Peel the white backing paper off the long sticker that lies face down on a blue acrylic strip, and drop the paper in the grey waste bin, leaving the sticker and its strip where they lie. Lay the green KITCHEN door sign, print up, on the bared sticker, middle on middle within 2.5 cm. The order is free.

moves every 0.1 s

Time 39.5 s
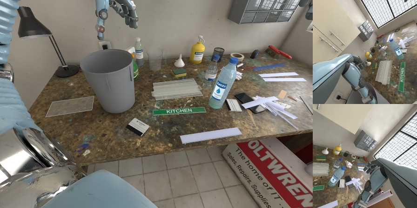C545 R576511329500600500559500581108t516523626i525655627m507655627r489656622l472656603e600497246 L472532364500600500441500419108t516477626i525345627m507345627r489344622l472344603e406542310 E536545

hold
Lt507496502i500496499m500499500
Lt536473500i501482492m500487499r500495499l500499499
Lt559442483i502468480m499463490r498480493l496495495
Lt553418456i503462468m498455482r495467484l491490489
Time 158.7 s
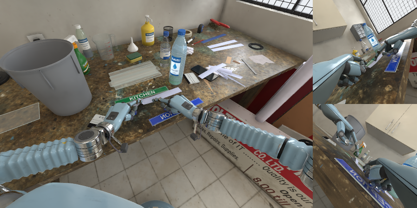C549 R514631356469591529433458561000t535619586i532667627m506562570r491558563l479557557e597576267 L475624339522594525480530407000t534381586i532333627m506437569r491442563l479442557e389576260 E517549

R492480498494497494500m500500499
R491484497492496491500m500501498
R491485497492496490500
R493487497493496491500m500501499
R494489497493497493500
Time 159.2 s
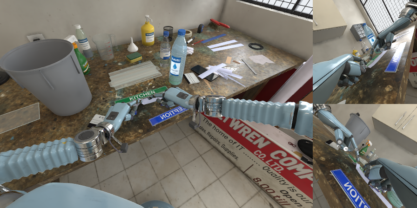C549 R510622354482597516424476561000t535619586i532667627m506562569r491558563l479557557e596552280 L475624339522594525480530407000t534381586i532333627m506437569r491442563l479442557e390576260 E517549

R496492499495498494500
R497494499497498495500 L500500500
R498496499498499497500
hold
hold
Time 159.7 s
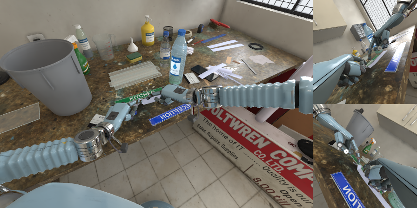C549 R509619353489599510421485560000t535619586i532667627m506562569r491558563l479557557e592540286 L475624339522594525480530407000t534381586i532333627m506437569r491442563l479442557e390576260 E517549

hold
R493501501500498500500 L496496500499501502500
R487502503500497500500 L492492500498501504500
R484503503500497500500 L490491500498501505500
R485504501 L490492500498501505500
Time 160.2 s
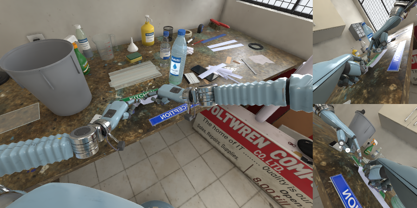C549 R505620354488599509420485558000t535619586i532667627m506562569r491558563l479557557e588541288 L472622339519595523478527406000t534381586i532333627m506437569r491442563l479442557e387570262 E517549

R488504500 L491492500497501505500
R490504499 L491493500497501505500
R492503499 L490495500497501505500
R495502499 L490497500498501505500
R498504500 L490498500498501505500
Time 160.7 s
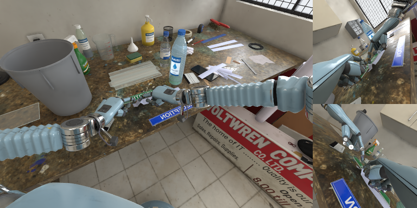C549 R499622354488599509419485557000t535619586i532667627m506562569r491558563l479557557e585543290 L466619339509598518474520406000t534381586i532333627m506437569r491442563l479442557e384560266 E517549

R500508500 L490500500497501505500
R500510500 L490503501498501503500
R500510499 L489506501499501502500e498488501
R500508499 L488509501
R500508500 L489510501
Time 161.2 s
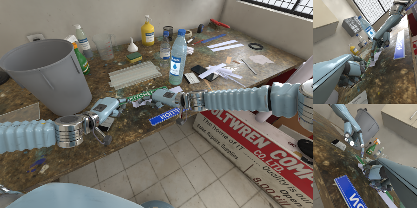C549 R499627354488599509419485557000t535619586i532667627m506562569r491558563l479557557e584548289 L460621339504599515471515406000t534381586i532333627m506437569r491442563l479442557e383552267 E517549

R500507500 L491509501
R500505499 L492508500
R500504499 L494506500
R500504500 L497504500
L499502500
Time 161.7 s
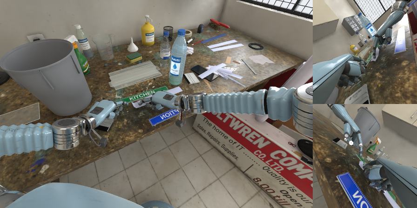C549 R499630354488599509419485557000t535619586i532667627m506562569r491558563l479557557e583550289 L456625339504599515471515406000t534381586i532333627m506437569r491442563l479442557e382553265 E517549

L499501500
hold
hold
L506504503
L511509505
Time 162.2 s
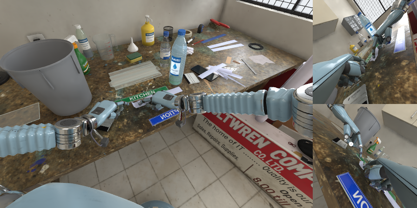C549 R499630354488599510419485557000t535619586i532667627m506562569r491558563l479557557e583551289 L457626340504599515471515406000t534381586i532333627m506437569r491442563l479442557e382555265 E517549

L511507505
L509503504
L507500504
Ri500499501 L506499503
L506498503
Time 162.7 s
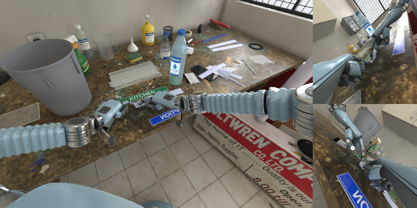C549 R499630354488599510419485557000t535619586i532667627m506562569r491558563l479557557e583551289 L461628343504599515471515405000t534381586i532333627m506437569r491442563l479442557e385561267 E517549

L506498502
Ri500498500 L505497503
L505497503
L505497502
Ri500499501 L505497502
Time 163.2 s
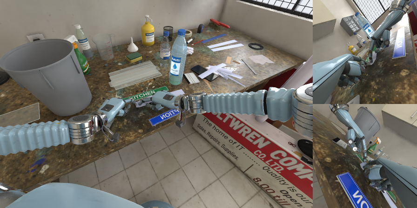C549 R499630354488599510419485557000t535619586i532666627m506562569r491558563l479557557e583551289 L464626344504599515471515405000t534381586i532333627m506437569r491442563l479442557e386562270 E517549

L504499502
L503500502
Ri500499501
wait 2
L501499500
L502498500
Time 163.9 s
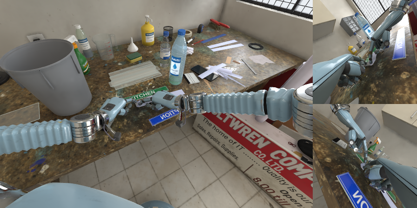C549 R499630354488599510419485557000t535619586i532667627m506562569r491558563l479557557e583551289 L465626345504599515471515405000t534381586i532333627m506437569r491442563l479442557e387563271 E517549

L503498501
hold
L501499500
hold
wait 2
L501499500
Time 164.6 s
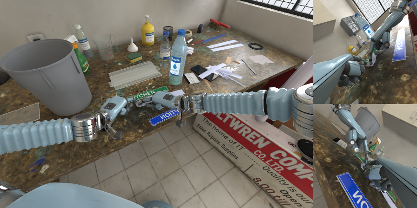C549 R499630354488599510419485557000t535619586i532667627m506562569r491558563l479557557e583551289 L466625345504599515471515405000t534381586i532333627m506437569r491442563l479442557e387564271 E517549

Ri500499500 L501497501
L501497501
L501497500
L501498500
Ri500500501
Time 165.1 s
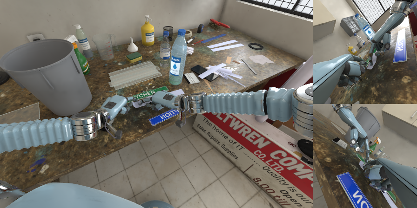C549 R499630354488599510419485557000t535619586i532667627m506562569r491558563l479557557e583551289 L467624345504599515471515406000t534381586i532333627m506437569r491442563l479442557e387563272 E517549

hold
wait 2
Ri500498501
hold
hold
L497500495
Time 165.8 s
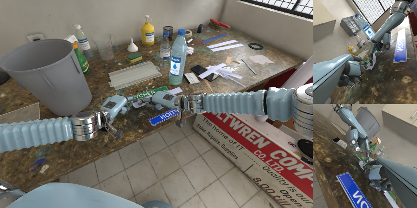C549 R499630354488599510419485557000t535619586i532667627m506562569r491558563l479557557e583551289 L467624346504599515471515405000t534381586i532333627m506437569r491442563l479442557e387563272 E517549

L494500490
L493501487
L494502487
L495503491
L496504495e499496499
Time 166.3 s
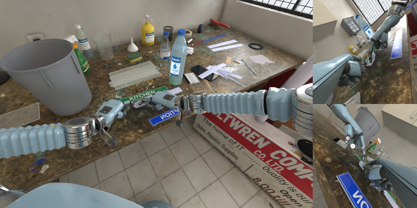C549 R499630354488599510419485557000t535619586i532667627m506562569r491558563l479557557e583551289 L463625340505599515471515406000t534381586i532333627m506437569r491442563l479442557e385561267 E517549

Le499496501
Ri500498501
hold
hold
hold
L501501500
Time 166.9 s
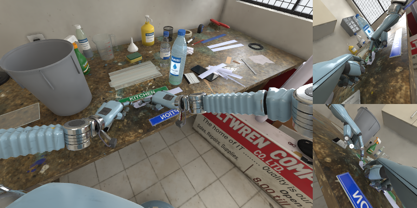C549 R499630354488599510419484557000t535619586i532667627m506562569r491558563l479557557e583551289 L463626339504599515471515406000t534381586i532333627m506437569r491442563l479442557e385560267 E517549

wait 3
L500500500
L501501500
hold
hold
L500499500
Ri500499500
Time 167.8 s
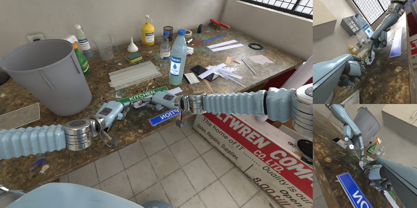C549 R499630354488599510419484557000t535619586i532667627m506562569r491558563l479557557e583551289 L463626340504599515471515405000t534381586i532333627m506437569r491442563l479442557e385561268 E517549

hold
hold
L500501500
L501501500
hold
Ri500499501
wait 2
L500500500
L500501500
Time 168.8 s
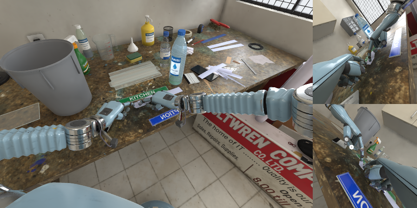C549 R499630354488599510419485557000t535619586i532667627m506562569r491558563l479557557e583551289 L463627340504599515471515406000t534381586i532333627m506437569r491442563l479442557e385561268 E517549

hold
hold
hold
Ri499500501 L501500500
L502500501
hold
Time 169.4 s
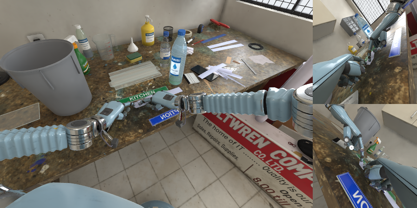C549 R499630354488599510419485557000t535619586i531668627m506562569r491558563l479557557e583551289 L464627340504599515471515406000t534381586i532333627m506437569r491442563l479442557e385562268 E517549

Ri500498501
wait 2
L501499500
hold
L501499500
hold
Ri500498501
hold
Ri501498501
L501499500
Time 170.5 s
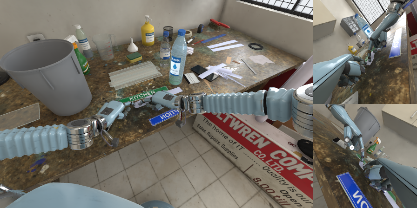C549 R499630354488599510419484557000t535619586i532667627m506562569r491558563l479557557e583551289 L464627340504599515471515405000t534381586i532333627m506437569r491442563l479442557e385562268 E517549

L502499501
Ri500498500
hold
hold
hold
L496486506
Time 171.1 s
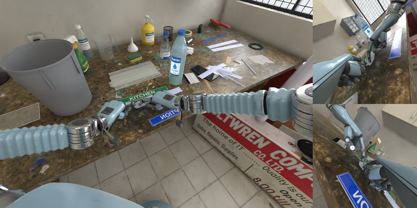C549 R499630354488599510419485557000t535619586i532666627m506562569r491558563l479557557e583551289 L464626341504599514471515405000t534381586i532333627m506437569r491442563l479442557e386562269 E517549

Ri499500501 L493475513
L493477518
L495485520
L497491517
L498495513
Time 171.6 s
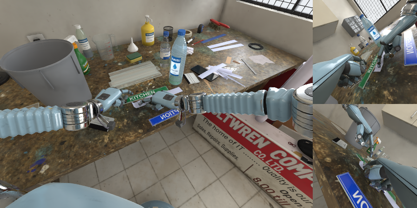C549 R499630354488599510419485557000t535619586i532667627m506562569r491558563l479557557e583551289 L461617350504599514471515405000t534381586i532333627m506437569r491442563l479442557e385553273 E517549

Ri500499501 L499497507
hold
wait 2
Lt500501503i499501500
Lt499513518i495503501m500499502r500499500
Lt494544538i490506500m501498505r500499502l501500501
